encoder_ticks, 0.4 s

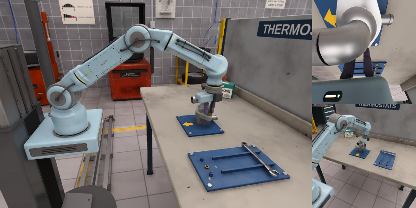R joints 14 50 3 66 -23 75 46, 687 -142 98, 0 1 -100, 98 20 0, 20. Torso joints 496. Base. Camera 312 -816 440, 17 90 -39, 98 -19 0
2209,2617,2079,2803,1787,2900,2570,20,496,0,0,2048

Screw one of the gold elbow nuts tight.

2276,2616,2223,2821,1664,2901,2060,20,496,0,0,2048
